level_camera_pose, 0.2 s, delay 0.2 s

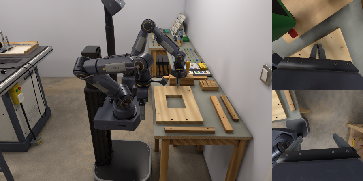R 21 538 781, 0 100 0, -10 0 -100, 110. L 306 760 1427, 1 100 1, 78 0 -62, 6. Base. Camera 810, -1 49 87, 100 2 0
R505635445500600500490500400110 L576690607501600501578500438006 B500500500

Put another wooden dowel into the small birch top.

L576691607501600501578500438023
